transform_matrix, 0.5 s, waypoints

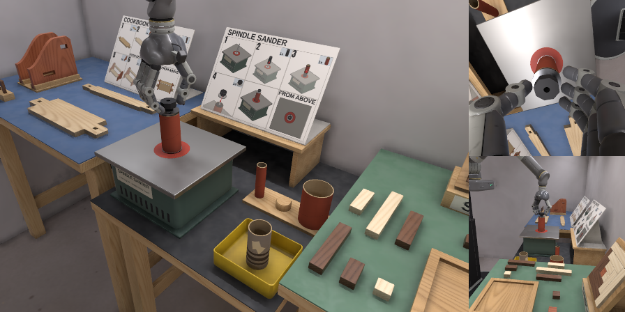R 610 77 1038, 0 0 -100, -98 19 0, 49, tips 0 -37 176, 30 34 178, 0 35 178, -30 34 178. Camera 129 -654 1399, 60 60 -53, 71 -70 3
matrix: -0.193 -0.981 -0.003 0.610 -0.981 0.193 -0.004 0.077 0.004 0.003 -1.000 1.038; gripper: 0.049; thumb: 0.000 -0.037 0.176; index: 0.030 0.034 0.178; middle: 0.000 0.035 0.178; ring: -0.030 0.034 0.178

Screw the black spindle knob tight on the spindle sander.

matrix: 0.687 -0.726 0.001 0.611 -0.726 -0.687 0.001 0.077 -0.001 -0.001 -1.000 1.038; gripper: 0.048
